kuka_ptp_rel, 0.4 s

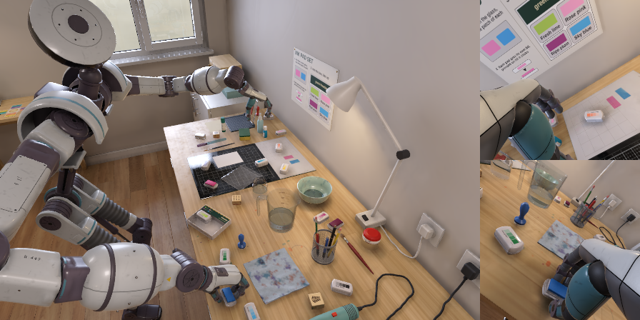R joints 66 95 -77 115 59 -19 23, 512 -521 24, 0 -1 -100, 96 28 0, 32, tips 22 32 153, 34 84 154, 9 85 154. L joints 73 56 -43 107 42 -81 50, 773 354 204, 0 0 -100, -98 -21 0, 85, tips 21 -5 153, 33 -110 155, 9 -111 155. Torso joints 455. Base. Camera 527 -1075 935, 8 82 -57, 99 -13 -5

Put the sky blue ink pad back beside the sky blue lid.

R: PTP_REL {A1 0.00, A2 0.00, A3 0.01, A4 -0.01, A5 0.05, A6 -0.01, A7 -0.05}
R: GRIP(40.0)
R: SET_thumb({thumb_x -0.2, thumb_y -5.8, thumb_z 0.2})
R: SET_index({index_x 0.1, index_y 5.1, index_z 0.1})
R: SET_middle({middle_x 0.0, middle_y 5.0, middle_z 0.3})
L: GRIP(85.0)
